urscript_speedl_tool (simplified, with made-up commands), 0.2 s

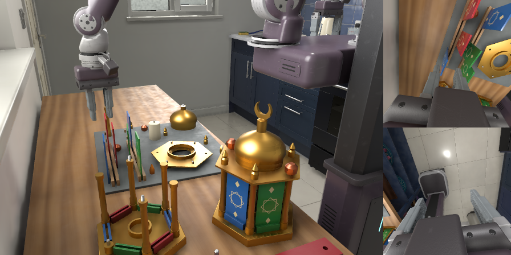R 506 136 1222, 0 100 0, 92 0 39, 94. L -232 274 744, 0 100 -1, 88 1 47, 30. Base. Camera 464, 0 39 92, 100 0 0

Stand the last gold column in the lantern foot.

right: speedl(in_tool([0.000, 0.000, 0.000, 0.00, 0.00, 0.00]), a=5)
right: rq_move(0)
left: speedl(in_tool([0.236, 0.061, -0.002, 0.00, 0.00, 0.00]), a=5)
left: rq_move(173)
set_base([0.000, 0.000, 0.00])
